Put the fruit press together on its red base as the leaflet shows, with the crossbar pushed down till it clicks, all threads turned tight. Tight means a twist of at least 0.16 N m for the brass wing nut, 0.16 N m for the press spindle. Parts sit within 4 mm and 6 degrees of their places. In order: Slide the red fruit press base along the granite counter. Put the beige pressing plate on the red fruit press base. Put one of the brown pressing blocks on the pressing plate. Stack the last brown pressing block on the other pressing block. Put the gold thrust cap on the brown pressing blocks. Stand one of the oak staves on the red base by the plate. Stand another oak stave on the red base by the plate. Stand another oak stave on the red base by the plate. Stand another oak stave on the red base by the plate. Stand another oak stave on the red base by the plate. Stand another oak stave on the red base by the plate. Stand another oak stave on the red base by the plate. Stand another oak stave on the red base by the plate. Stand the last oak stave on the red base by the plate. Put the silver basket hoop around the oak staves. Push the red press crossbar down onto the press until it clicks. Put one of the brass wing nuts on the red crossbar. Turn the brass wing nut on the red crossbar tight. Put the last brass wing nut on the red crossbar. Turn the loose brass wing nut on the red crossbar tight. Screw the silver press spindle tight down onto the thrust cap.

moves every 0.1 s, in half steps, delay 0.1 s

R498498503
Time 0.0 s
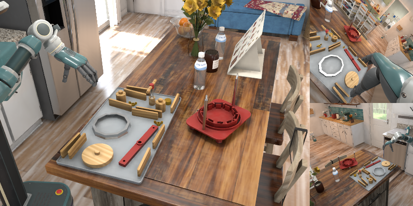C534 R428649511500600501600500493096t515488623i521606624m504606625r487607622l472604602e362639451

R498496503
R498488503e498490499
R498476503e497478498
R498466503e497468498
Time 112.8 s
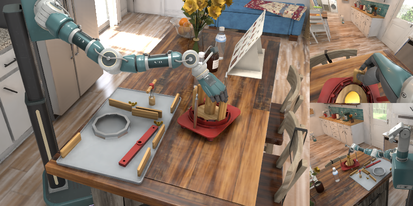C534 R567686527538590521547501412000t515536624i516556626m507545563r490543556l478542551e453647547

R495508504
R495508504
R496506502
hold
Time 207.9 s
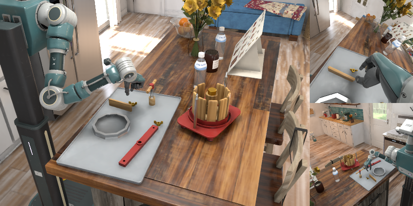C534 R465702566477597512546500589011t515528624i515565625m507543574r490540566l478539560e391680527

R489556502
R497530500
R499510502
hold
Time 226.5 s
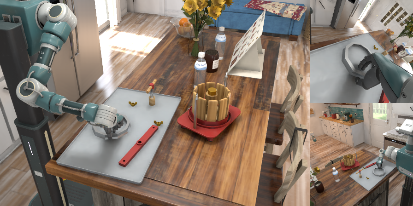C534 R448720516499600509503491600029t515524624i523569625m506569626r490540566l478539560e378665516

hold
hold
Rt500504501i500497501m500494500
hold
Rt500504500i500496500m500494499
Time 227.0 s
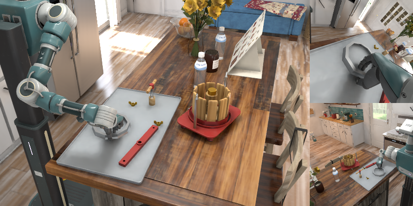C534 R448721516499600509503491600024t515527625i524567626m506565626r490540566l478539560e378665516

Rt500506500i500494500m500494500
Ri500494500m500494500
Rt500504500i500495500m500495500
Rt500505500i500494500m500494500
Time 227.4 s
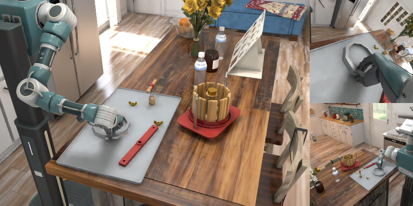C534 R448721516499600509503491600012t515532625i524561626m506558626r490540566l478539560e378665516

Rt500505500i500494500m500494500
Rt500505500i500494500m500495500
Rt500500499i500493499
Rt500506498i500497499m500497498l501500499
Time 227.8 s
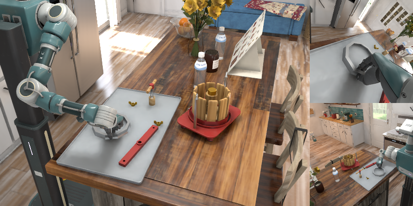C534 R448721516499600509503491600005t515535625i524555626m506554626r490540566l478539560e378665516

Rt501514495i499495497m499494496r500500497l501500497
Rt502522492i498493496m499491495
Rt502521492i498492496m499491495r500500497
R498490503i498491496r500500497l501500497
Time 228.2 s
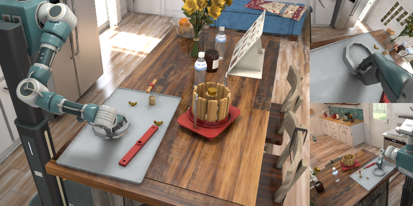C534 R448721516499600509503491600000t515539623i524554625m506553625r490540563l479539557e378665516

R499472504t503517494
R500450503r500500497
R500430503r500500497l500500498
R511416506503506500500
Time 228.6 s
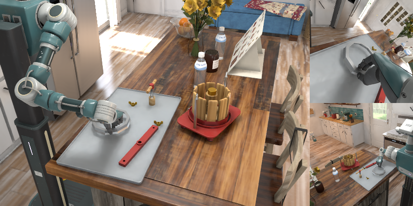C534 R449711516499600508503492600000t515539624i524554625m506552625r490540560l479539555e376662514

R528408509503514500500r500501497l500500498
R546408515502522501500
R561414519502528501500e538492483
R570422521503532500500i497490497r500501499l500501499e542494484
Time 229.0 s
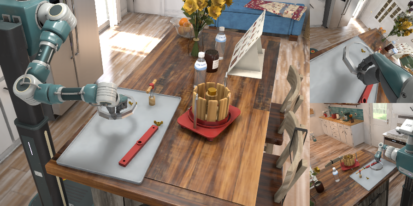C534 R458692518500600508518492598000t515539624i524554625m506552625r490541558l479539553e381658510

R574428521503534500500e550506493
R574434521500536500500e560516500
R577440524501538498500i497489495r499501499l500501499e568524506
R577446524501538498500e570522508
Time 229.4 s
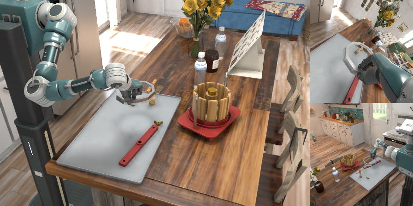C534 R475678522502600508544492590000t515539624i524554626m506552625r490541557l478540552e393661510

R579450522501536498500e566508502
R577452521501536498500
R576456523501536498500
R576460523501536498500e572506512
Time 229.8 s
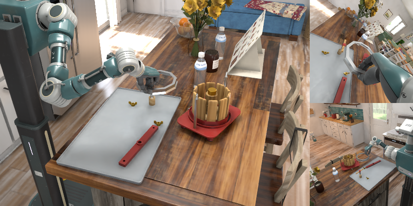C534 R493668526505600507566491574000t515539624i523554625m506552625r490542556l478541551e406660509

R579464522500538500500e577510518
R580468523500538500500
R577472524501536498500
R576476523500536497500
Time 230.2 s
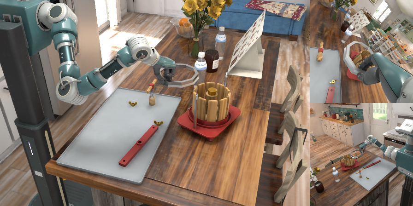C534 R511662531506600506584492553000t515539624i523554625m506552625r490542556l478541551e421660512

R576480523500536497500
R576486523500536497500
R576494523501536498500
R570506521500532500500
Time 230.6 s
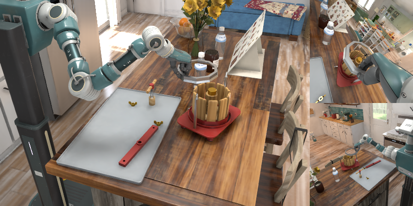C534 R528659535507600504596492528000t515539624i523554625m506552625r490542556l478541551e433656514

R561518519498528499500
R546528515498524499500
R532536511500516497500
R518536506500510497500
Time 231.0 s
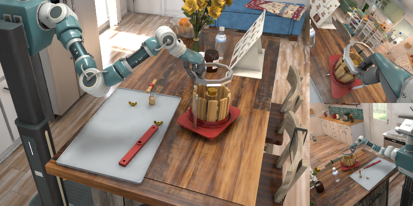C534 R539665538508600503599492511000t515539624i523554625m506552625r490542556l478541551e440656517

R505530504
R500518503
hold
hold
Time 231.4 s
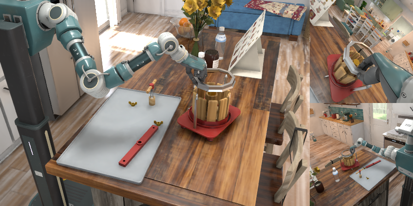C534 R540669538508600502599492509000t515539624i523554625m506552625r490542556l478541551e439657518

hold
R498510503500500503500
R498522503502498507500t504517493m500493496r500501499l500501500
R498526503501498508500
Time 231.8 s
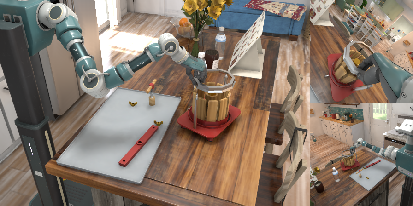C534 R540672538505600503599495510000t515539624i523554625m506552624r490542556l478541551e439657518

R498524503500498507500
R498518503501498506500
R496512502499498504500
R496506502
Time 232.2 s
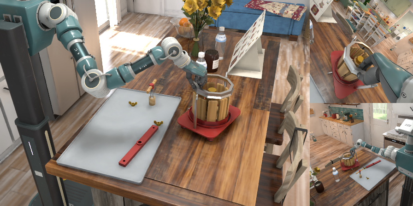C534 R540677538500600503599500511000t516539623i523554625m507552624r490543556l478542551e440657519

hold
R498498503501500498500
hold
R499498502
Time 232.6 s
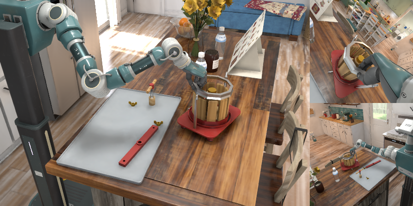C534 R540677538499600503599500511000t516539623i523554625m507552624r490543556l478542551e440657519

R497500500500498500500
R496502502497498500500
R496506502
R496508502
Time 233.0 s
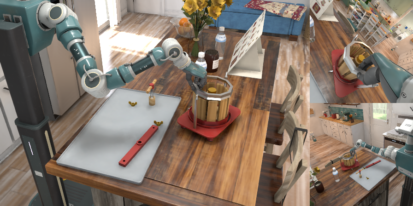C534 R539678538499600502599501512000t516539623i523554625m507552624r490543556l478542551e440657519

R498508503
R498508503
R499508502
R499508502
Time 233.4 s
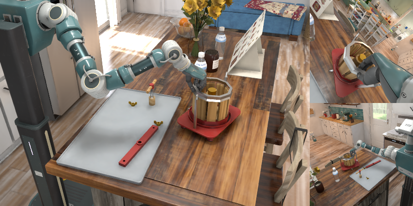C534 R539680538499600502599501512000t516539623i523554625m507552624r490543556l478542551e439658519

R498508503
R498510503
R499510502
R497510500
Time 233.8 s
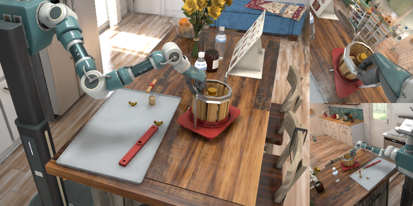C534 R539682538499600502599501512000t516539623i523554625m507551623r490543556l478542551e439659519

R497496500m499494498
R499496502
hold
hold
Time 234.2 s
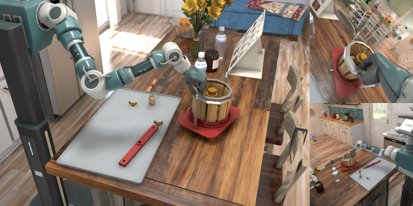C534 R540682538499600502599501512000t516539623i523554625m506551624r490543556l478542551e439659519

hold
hold
hold
hold
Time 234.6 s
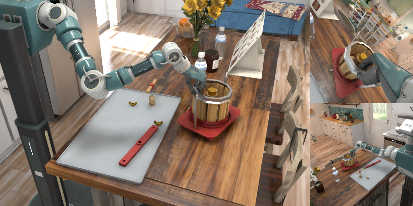C534 R539682538499600502599501512000t516539623i523554625m506551624r490543556l478542551e439659519

R495498504
R494498505t502516494
hold
hold
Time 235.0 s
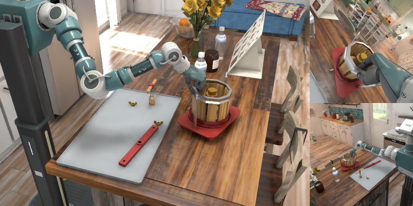C534 R539682538499600502599501512000t516539623i523554625m506552624r490543556l478542551e439659519

hold
R500498503500500500500t501508497i499495498m500497498
Rt501500500i500499500m500499500
R502498504t500499500i500501500m500501500
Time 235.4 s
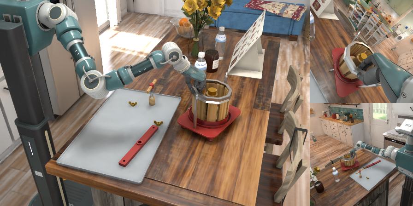C534 R539682538498600502599502512001t515538624i523555625m507552624r490543556l478542551e439659519

R502496504t500499500i500501500m500502500
R502498504t500499500i500502500m500503500
R502498504t500498500i500502500m500503500
Rt500491500i500509500m500512500r500499504l501498502
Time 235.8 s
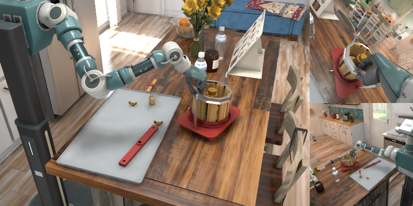C534 R540682539498600502599501512006t515536624i524558625m507555625r490543556l478542551e440659520

Rt500485500i500514499m500520499l500499502
R499498502t500488501i500512500m499520499r500498507l501498506
R499498502m500509500l500500504
Rm500500501r500500504l501499502
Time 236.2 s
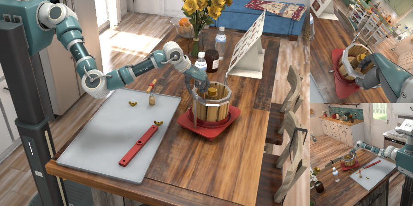C534 R540682539499600502599501512036t515522625i524571625m506576624r490541562l478540556e440658520

R498494503t500498500i500503500m500498501r500500502l500500502
R498476503t500494500i500506500m500503501r500500502
R493458500i500506500m500504500
R469448484500508500500r500500502l501500502
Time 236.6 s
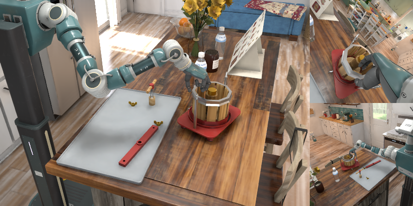C534 R540677538499600502599501512043t515518625i524576625m506576625r490541565l478540558e441657519

R441450468499516502500
R415476453499524502500
R400506444500530500500
R396530441502530501500
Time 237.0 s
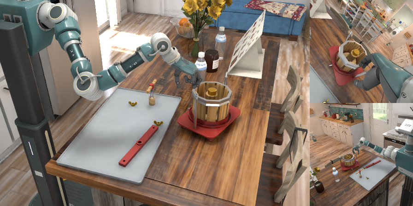C534 R524671529499600501600501495046t515516625i524577625m506577625r490541566l479540559e428661515

R399542441500530503500
R404552445500530503500
R407558447499528502500
R410564449499526502500
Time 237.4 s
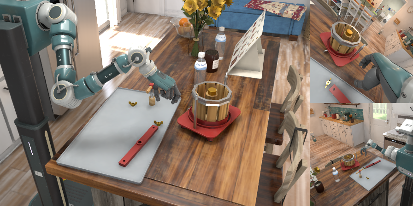C534 R503682516499600502596501473046t515516625i524577625m506577625r490541566l479540559e405669516

R414572452500526503500
R421580455499524502500
R429588461499522502500
R445590470499516502500
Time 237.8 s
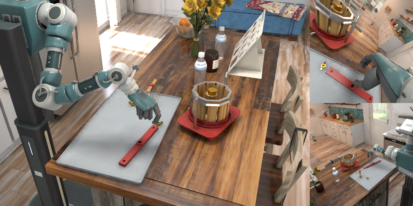C534 R485699505498600502590502456046t515516625i524577625m506577625r490541566l479540559e385676524

R462586481500512500500
R480566490
R491546496
R496522499499502502500
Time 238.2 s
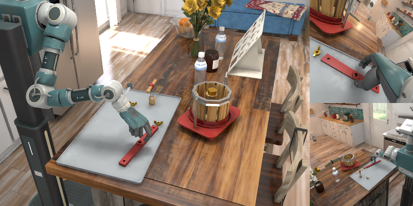C534 R480714502498600502587502451046t515516625i524577625m506577625r490541566l479540559e379679530

hold
R499498504
hold
R500500503
R500510503498500499500
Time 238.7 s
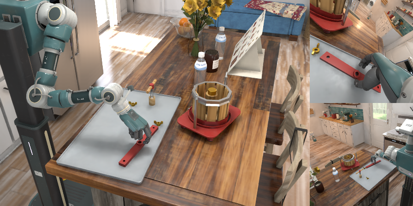C534 R479715502498600502587503451046t515516625i524577625m506577625r490541566l479540559e379680531

R502522504
R499528504
R499526502
R499522502
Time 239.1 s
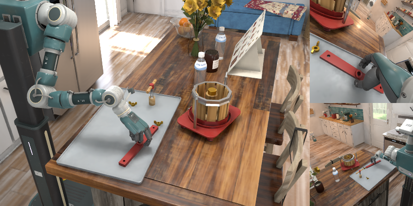C534 R480720502498600501587502451046t515516625i524577625m506577625r490541566l479540559e379681533

R500516503
hold
R498502503
hold
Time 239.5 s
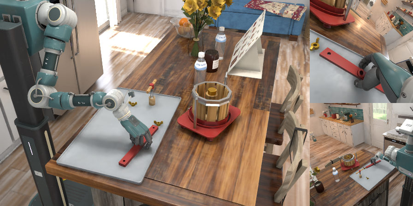C534 R480723502498600501587502451046t515516625i524577625m506577625r490541566l479540559e379681533

hold
Rt500507500i500495500m500495500
hold
Ri500495500
Rt500506499i500495500m500495500
Rt500506499i500495500m500496500
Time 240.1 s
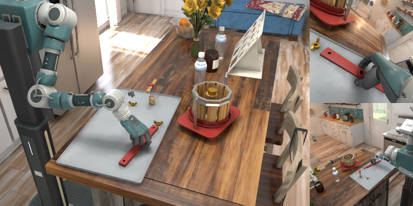C534 R480723502498600501587502451037t515520625i524572625m506572625r490541566l479540559e379681533

Ri500495500m500496500
Rt500504500i500495500m500496500
Rt500499500i500495500m500496500
Ri500495500m500496500
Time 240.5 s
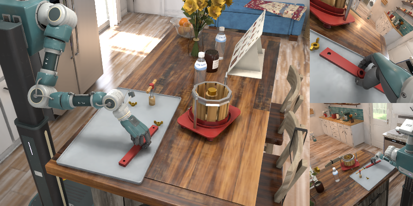C534 R480723502498600501587502451028t515524624i524567626m506567625r490541566l479540559e379681533

Rt501505499i500497499m500498499
Rt502517496i499493498m500494498r500500498l500500498
Rt503527492i498489496m499490496r500500497
R498490503t503529491i498487496m499488495l501500497
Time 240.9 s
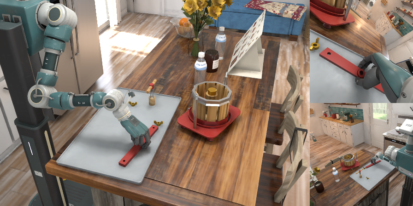C534 R480723502498600501587502451025t515526624i524566625m506566625r490541565l479540558e379681534

R498472503i498486496m499487495r500500497
R503448502r500500497l501501498
R508424506i498485495l500500498
R516404512r500500497l500500498
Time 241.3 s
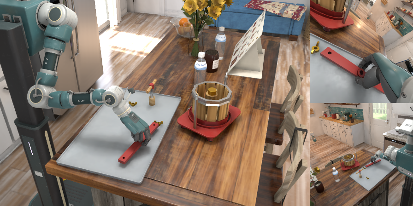C534 R481714502498600501587502451024t515526624i523566626m506566625r490541561l479540555e380680531

R528396519500502500500
R541398526t502527490r500501497l500501498
R550406530500504500500
R557412534
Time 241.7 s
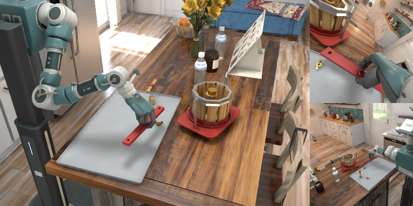C534 R489694507498600501586502449024t515526624i523566625m506566625r490541558l479541553e392676523

R565418537500504500500r500501498l500501498
R571426539500506500500
R574432541500506500500
R576438545499506502500m500487494r500501499
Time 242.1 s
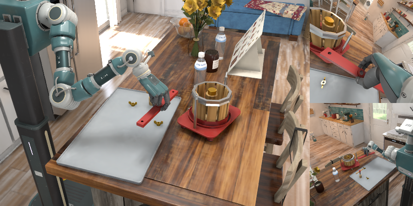C534 R505679515498600501584502445024t515526624i523566625m506566625r490542557l478542551e413671519

R580442546497506500500
R582446547498506499500
R584452549500506500500
R586456548500506500500
